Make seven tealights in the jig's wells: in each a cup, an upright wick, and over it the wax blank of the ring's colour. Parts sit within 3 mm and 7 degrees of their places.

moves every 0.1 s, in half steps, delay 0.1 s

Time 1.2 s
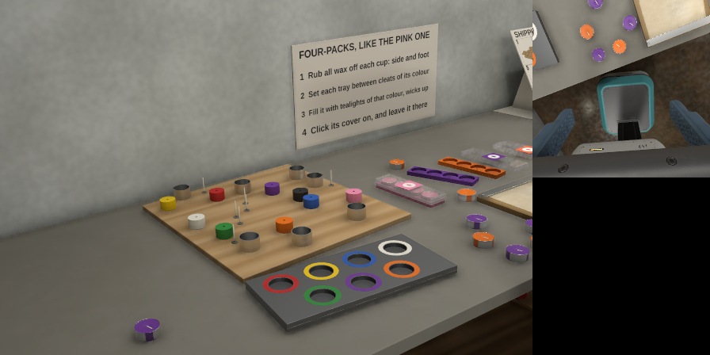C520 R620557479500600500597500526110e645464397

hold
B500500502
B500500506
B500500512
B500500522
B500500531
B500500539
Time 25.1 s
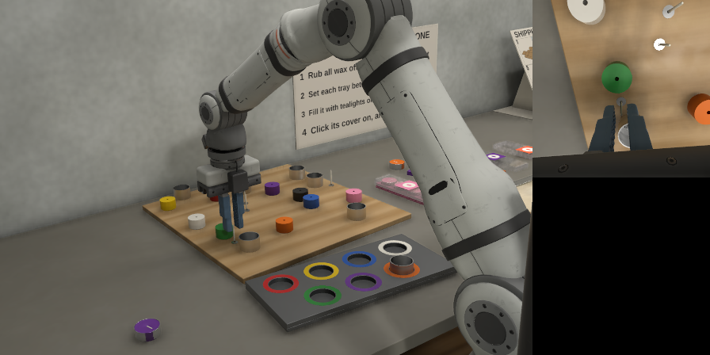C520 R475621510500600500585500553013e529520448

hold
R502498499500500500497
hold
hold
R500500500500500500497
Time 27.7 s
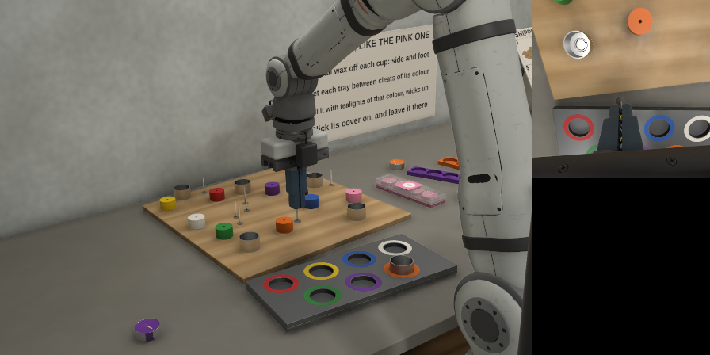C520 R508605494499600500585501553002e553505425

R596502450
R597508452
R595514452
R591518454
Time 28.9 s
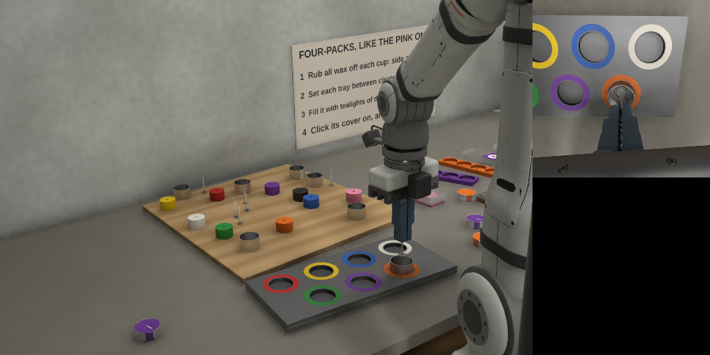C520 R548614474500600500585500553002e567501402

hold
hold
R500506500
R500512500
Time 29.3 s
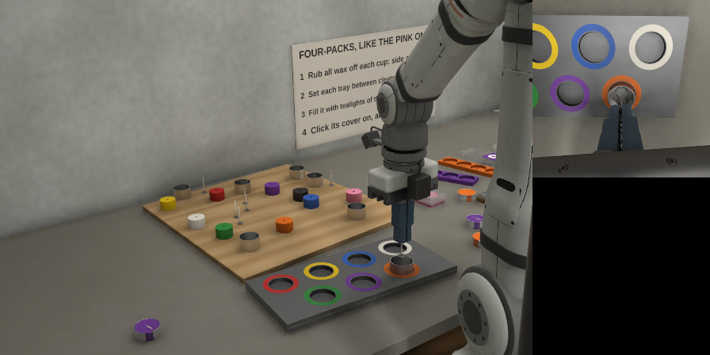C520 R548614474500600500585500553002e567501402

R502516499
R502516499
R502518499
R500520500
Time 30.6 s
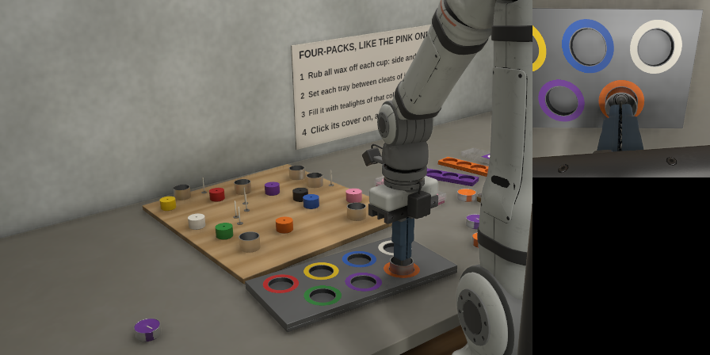C520 R548622474500600500585500553002e565501407

hold
hold
hold
hold
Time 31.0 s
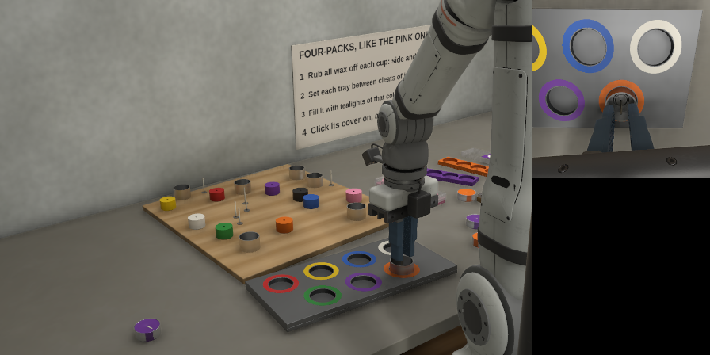C520 R548621474500600500585500553016e565501407

hold
R500494500500500500531
R500488500
R500480500
R499472503
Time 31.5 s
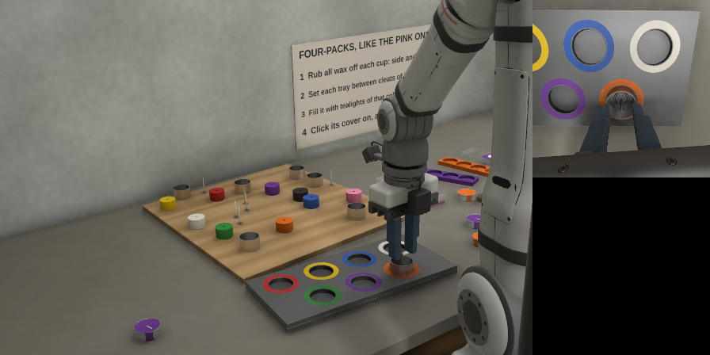C520 R548620474500600500585500553030e566501406

R496468506
R487472511
R473480525
R461486539
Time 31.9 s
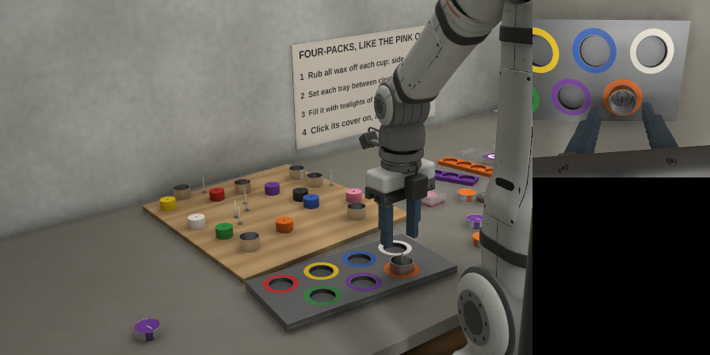C520 R546614476500600500585500553047e566501403

R446494555
R437498565
R431500570
R429500571
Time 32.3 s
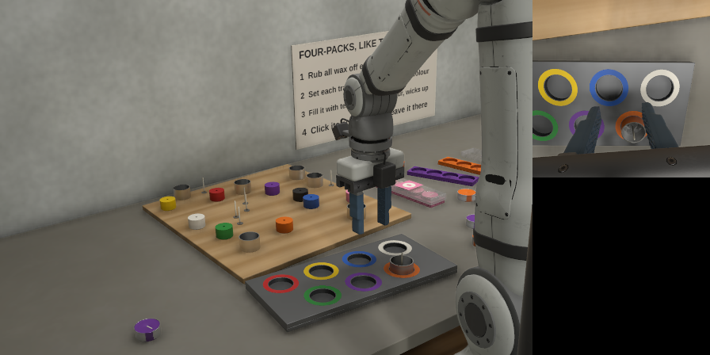C520 R535613487500600499585500553047e563502414

R429500571
R429502571
R429500571500500500500
R429500571
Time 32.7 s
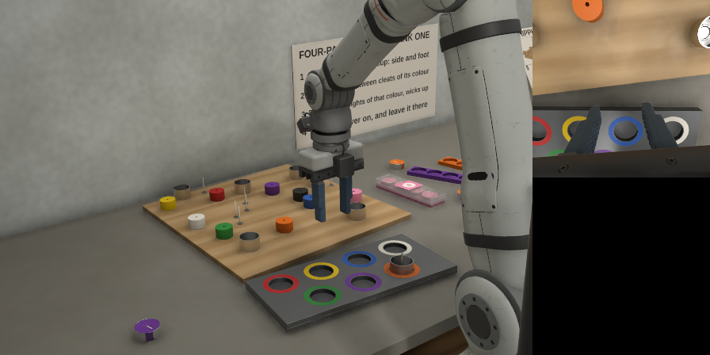C520 R518613504500600499585500553047e552507433

R429504571
R434508567
R443510558
R454512548
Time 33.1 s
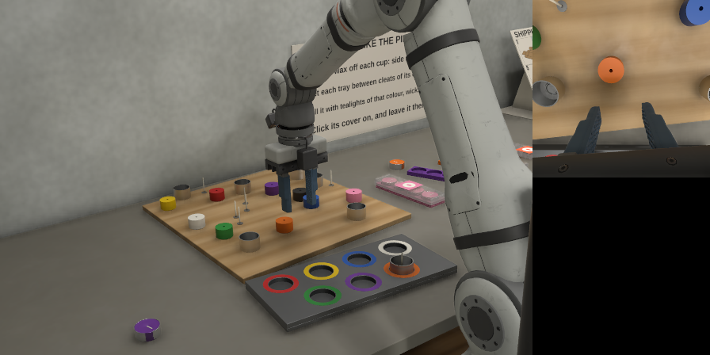C520 R505614516501600499585500553047e546512443

R469512531
R481512518
R494510507
R499506503
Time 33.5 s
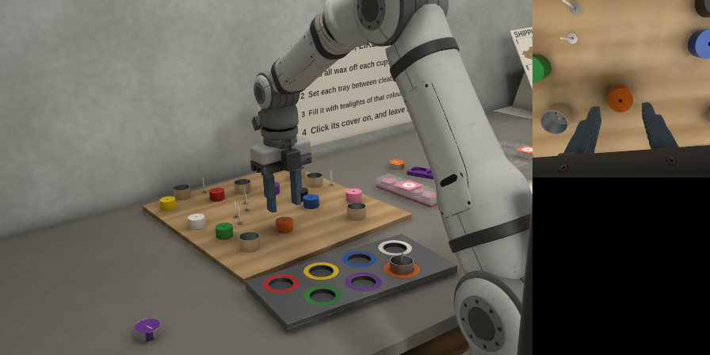C520 R500616522500600499585500553047e541517450

hold
R500500500
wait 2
R499506498500500500495
R499514498
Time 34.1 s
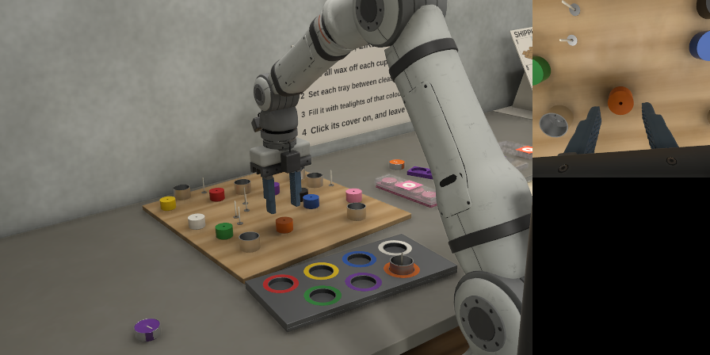C520 R499617522500600499585500553047e540517450

R500522500
R502524499
R502522499
R500518500
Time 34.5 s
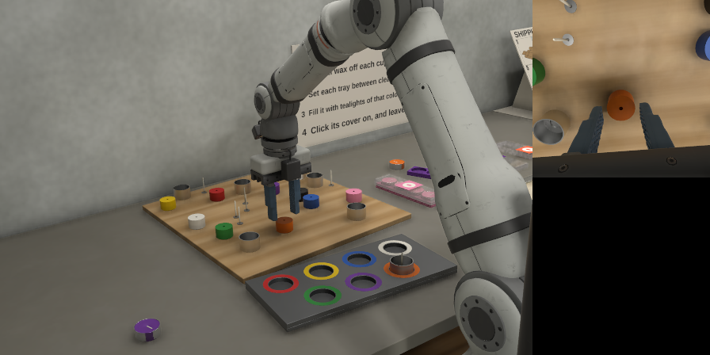C520 R500621522500600499585500553042e540518452

R500514500
R500510500
hold
hold
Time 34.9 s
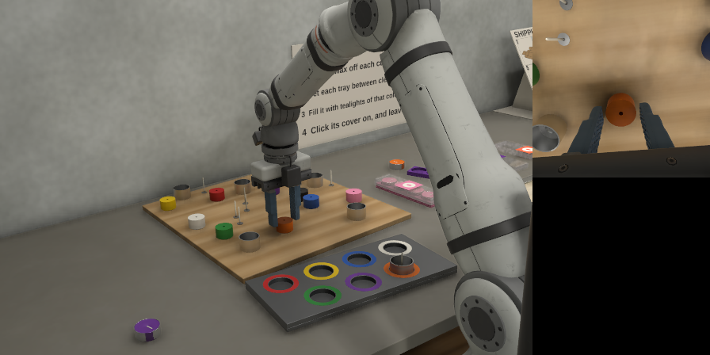C520 R499624522500600499585500553042e539519453

hold
R500500500500500500497
hold
R500500500500500500497
R500500500500500500497
R500500500500500500497
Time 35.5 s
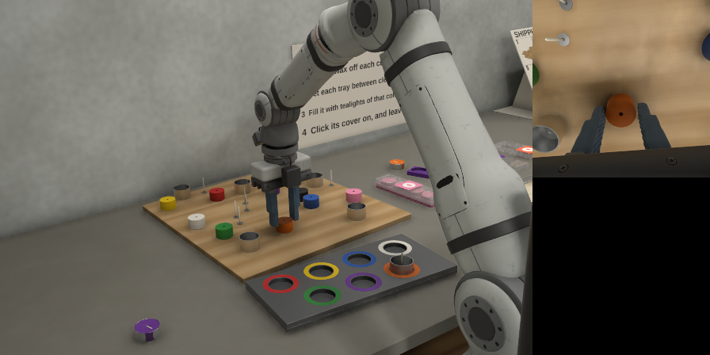C520 R499624522500600499585500553037e539519453

R500500500500500500497
R500498500500500500497
hold
R500496500
R500490500
R500482500
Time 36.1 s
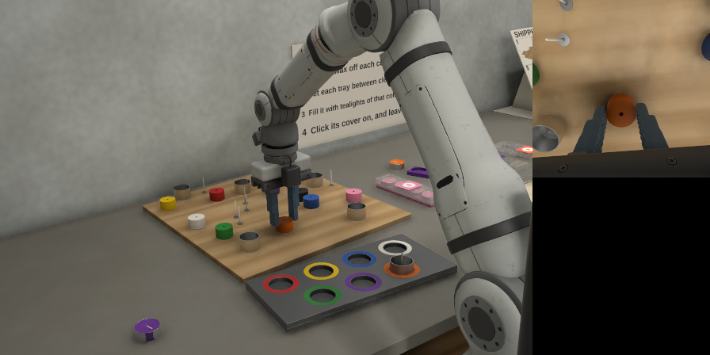C520 R499624522500600499585500553034e539519453

R499472498
R503462497
R504456494
R514458486
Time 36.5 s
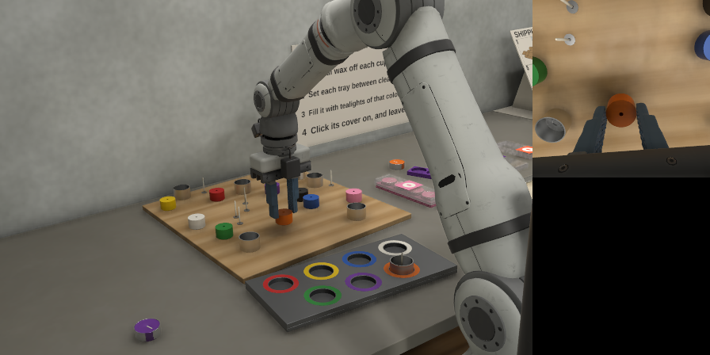C520 R499618522500600499585500553034e540517451

R527460475
R542464458
R556470444
R566482433
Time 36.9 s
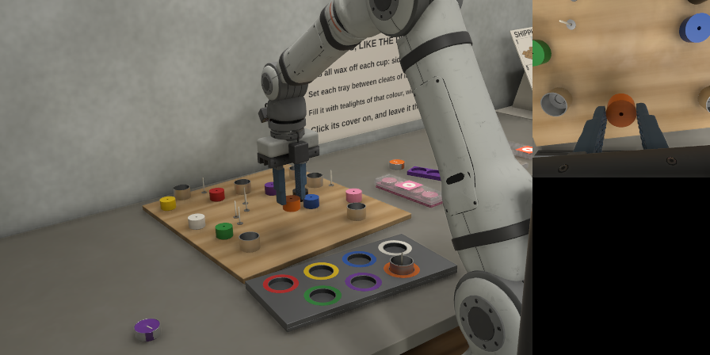C520 R505610517500600499585500553034e545513444

R573492429
R574498426
R574500424
R574500426
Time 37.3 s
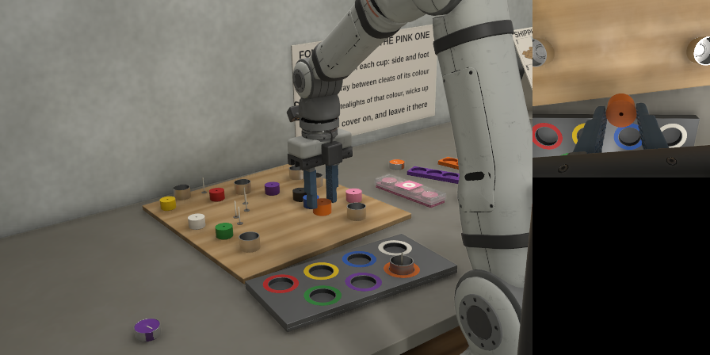C520 R519608502500600500585500553034e554506429

R572500427
R572502427
R572506427
R565510436
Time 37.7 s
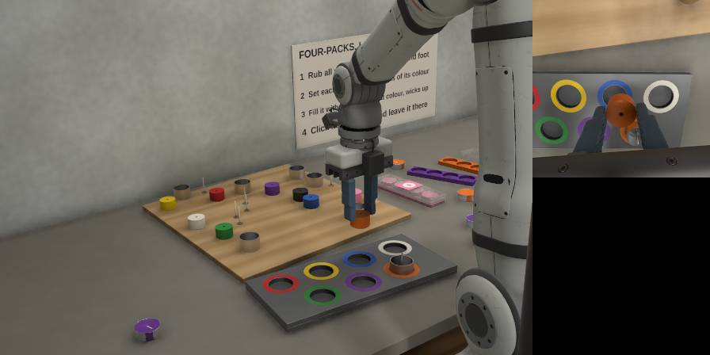C520 R536609485500600500585500553034e564502410

R554514447
R541514461
R525514475
R512512487
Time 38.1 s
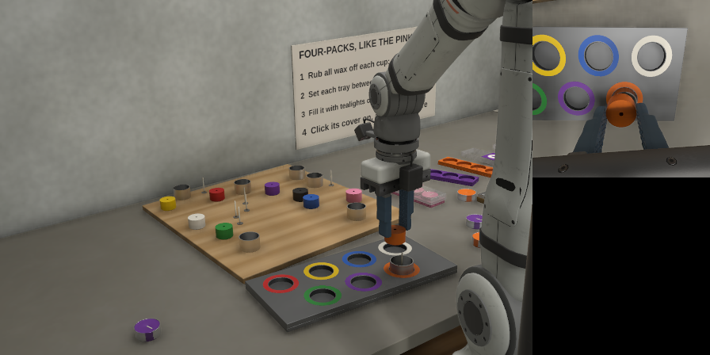C520 R546611476500600500585500553034e567501402

R505510496
hold
R500502500
hold
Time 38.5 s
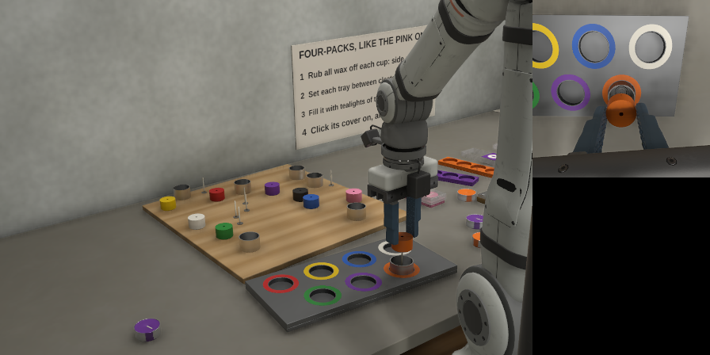C520 R548613474500600499585500553034e567501402

hold
R500506500
R500512500
R500518500
R500520500
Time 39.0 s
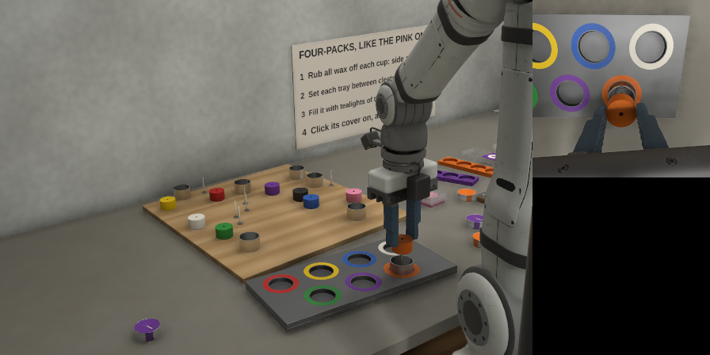C520 R548615474500600499585500553034e567501403

R501520502
R501520502
R500520500
R499518498
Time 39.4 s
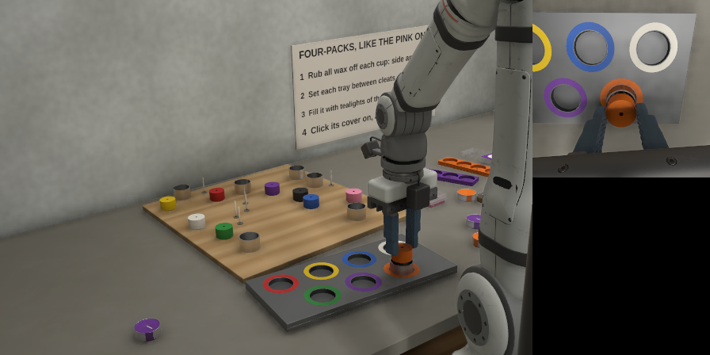C520 R548619474500600499585500553034e566501406

R500516500
R500514500
R500510500
R498506501
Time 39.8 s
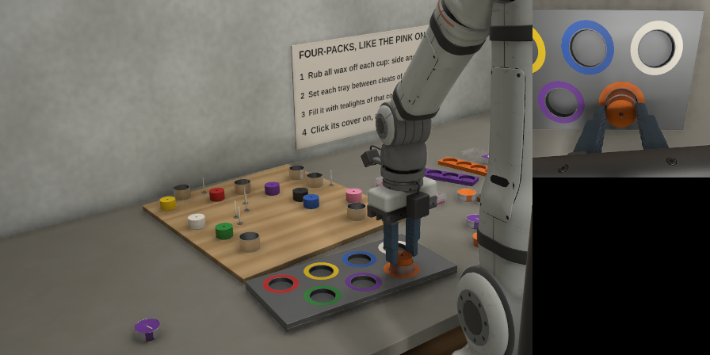C520 R548623474500600499585500553034e565501409

hold
hold
hold
R502500499500502500510
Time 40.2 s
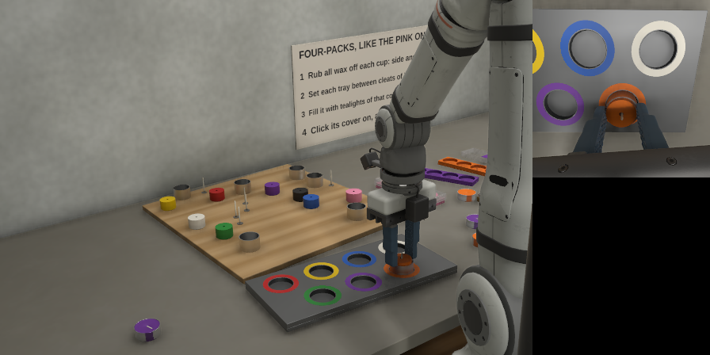C520 R548623474500600499585500553034e565502410

hold
hold
hold
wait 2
R500494500500500500507
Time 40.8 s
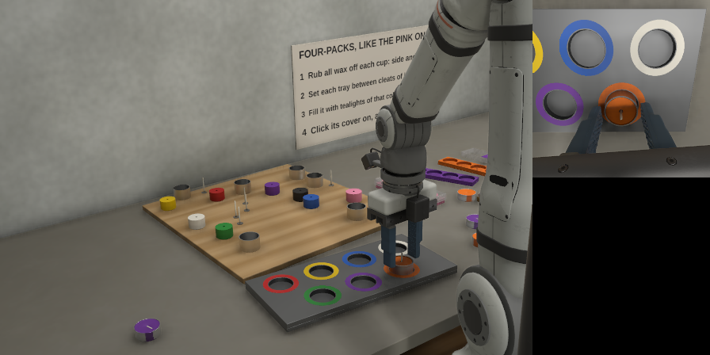C520 R548623474500600499585500552044e565502409

R500486500
R500476500
R498470501
R493466503
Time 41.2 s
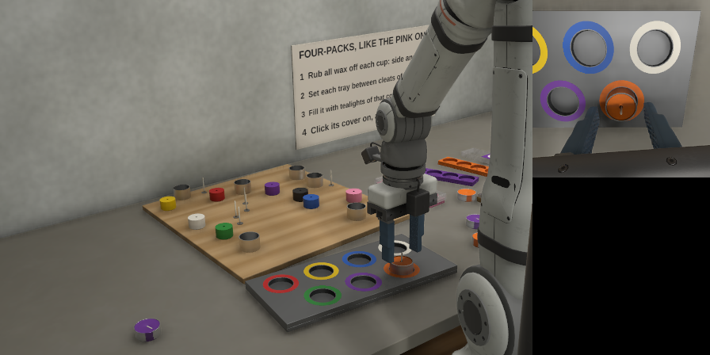C520 R548620474500600499585500552051e565501407

R484466508
R466472517
R447480525
R428488535
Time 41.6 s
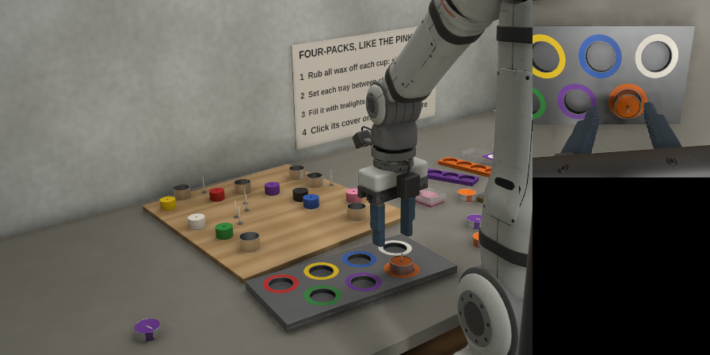C520 R543614477500600499585500552051e566501405

R413494540
R405500543
R403500544501498502500
R404500546
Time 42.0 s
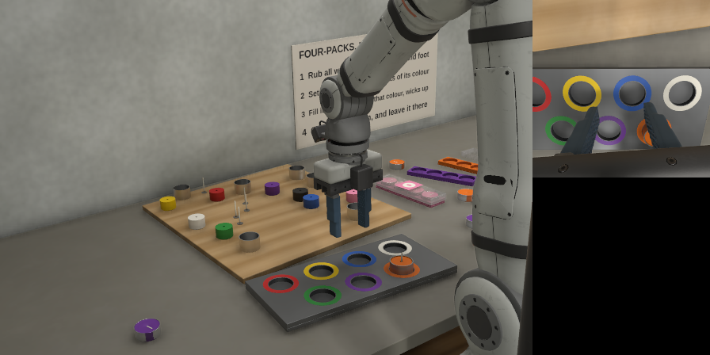C520 R522612486501600499585500553051e558503418

R404500546
R404500546
R404500546
R406502545
